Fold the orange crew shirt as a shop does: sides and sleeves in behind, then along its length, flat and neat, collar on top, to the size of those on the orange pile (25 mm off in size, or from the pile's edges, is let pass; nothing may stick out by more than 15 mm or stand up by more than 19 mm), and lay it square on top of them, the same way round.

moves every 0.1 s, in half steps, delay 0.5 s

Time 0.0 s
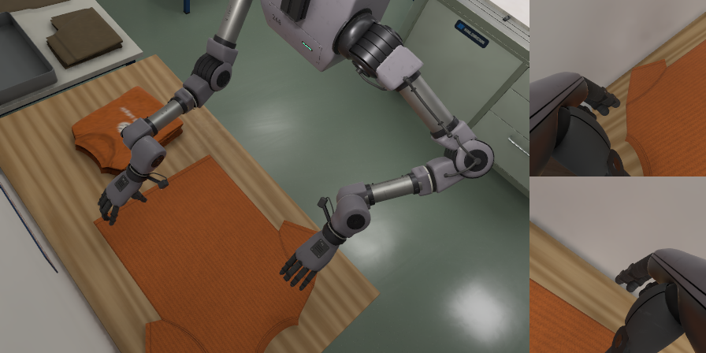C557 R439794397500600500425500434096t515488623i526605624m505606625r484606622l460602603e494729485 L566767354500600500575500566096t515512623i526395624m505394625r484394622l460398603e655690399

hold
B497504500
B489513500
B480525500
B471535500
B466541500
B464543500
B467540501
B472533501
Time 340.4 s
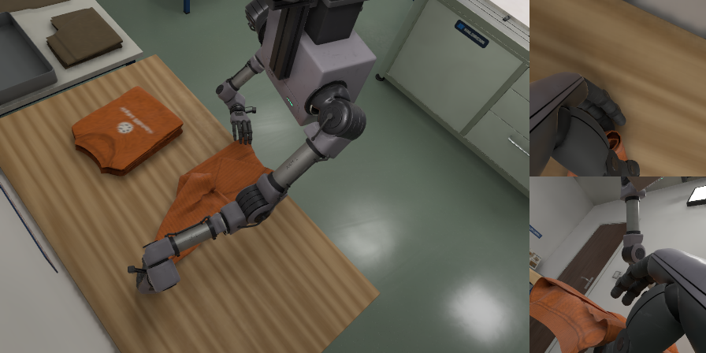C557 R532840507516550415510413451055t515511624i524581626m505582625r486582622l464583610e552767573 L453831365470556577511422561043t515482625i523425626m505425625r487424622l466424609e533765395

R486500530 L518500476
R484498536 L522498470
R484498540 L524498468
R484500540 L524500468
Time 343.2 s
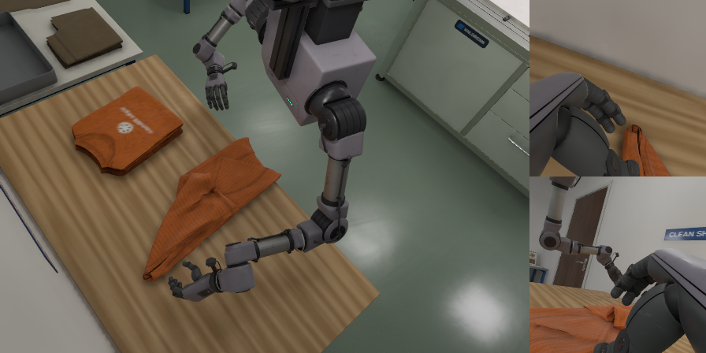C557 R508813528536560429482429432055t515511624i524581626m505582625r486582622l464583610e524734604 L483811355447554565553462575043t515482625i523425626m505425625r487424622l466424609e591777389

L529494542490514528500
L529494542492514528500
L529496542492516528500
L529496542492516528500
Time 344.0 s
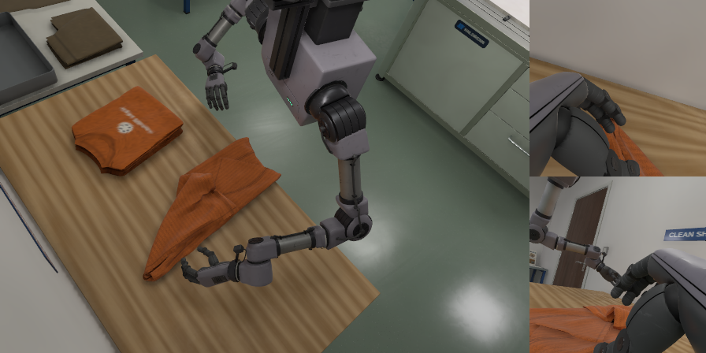C557 R508813528535560428482429432055t515511624i524581626m505582625r486582622l464583610e524735604 L493808370442544569573490567043t515482625i523425626m505425625r487424622l466424609e609773390

L526494540492514528500
L528496540490514528500
L528502540484514522500
L528508538476512518500
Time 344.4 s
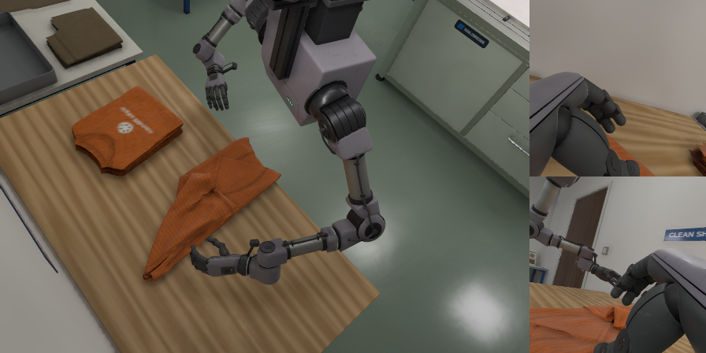C557 R508813528535560428482429432055t515511624i524581626m505582625r486582622l464583610e524735604 L500807380442536573581512558043t515482625i523425626m505425625r487424622l466424609e618767387

L528512538472510518500
L530514538472508516500
L530514536472508516500
L530514536472510516500
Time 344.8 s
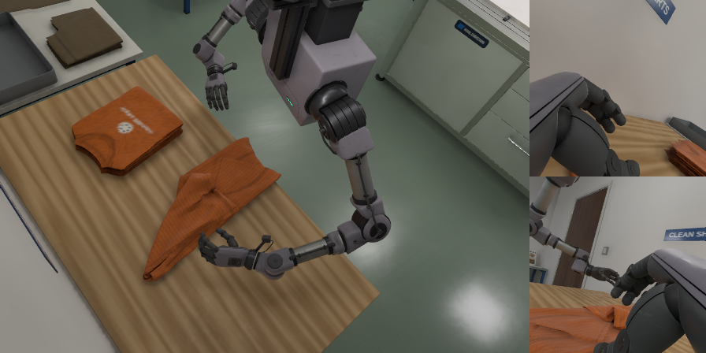C557 R508813528535560428482429432055t515511624i524581626m505582625r486582622l464583610e524735604 L506806389443532576582532548043t515482625i523425626m505425625r487424622l466424609e621765387

L528514538472510516500
L530514538472508516500
L530514538472508516500
L530514538472508514500
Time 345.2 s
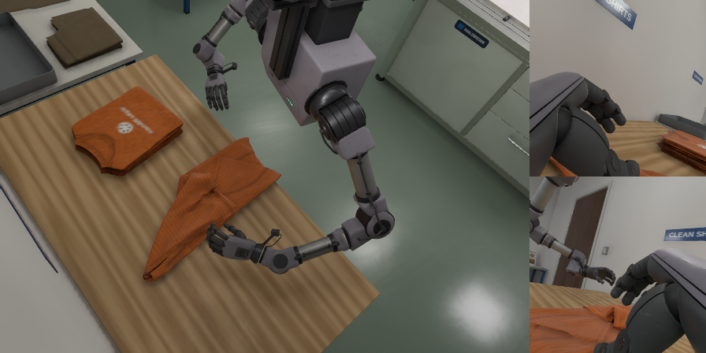C557 R508813528535560428482429432055t515511624i524581626m505582625r486582622l464583610e524735604 L512809397443540571579551534043t515482625i523425626m505425625r487424622l466424609e625765391

L528514538472508514500
L530514536474508514500
L526516532476500510500
L522516528476490504500
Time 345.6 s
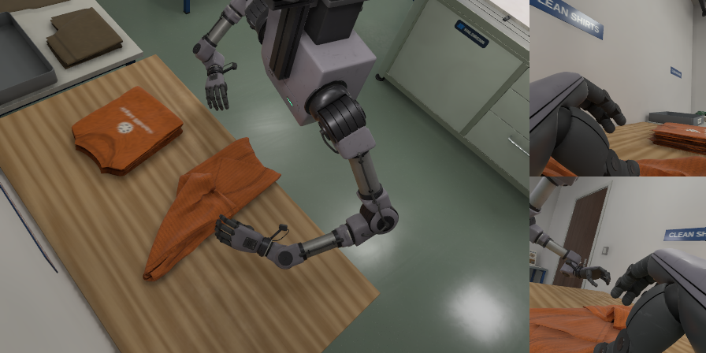C557 R508813528535560428482429432055t515511624i524581626m505582625r486582622l464583610e524735604 L519813405441548565573566517043t515482625i523425626m505425625r487424622l466424609e628764395

L522518528478486500500
L524518528478486500500
L522518528478486500500
L522516528478484500500
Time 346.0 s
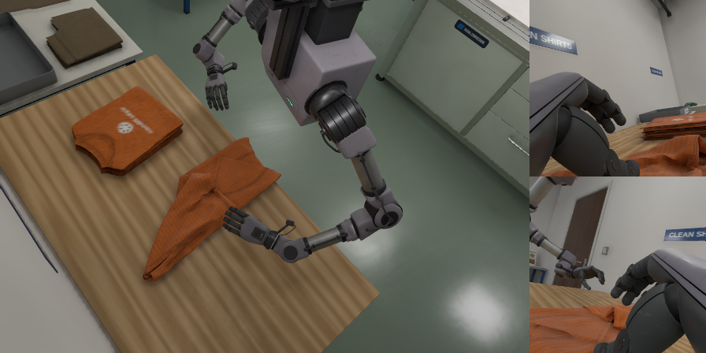C557 R508813528535560428482429432055t515511624i524581626m505582625r486582622l464583610e524735604 L525816412438554557566575500043t515482625i523425626m505425625r487424622l466424609e632763399

L522518528476484500500
L522518528476486500500
L520518528478486500500
L518518526480486500500
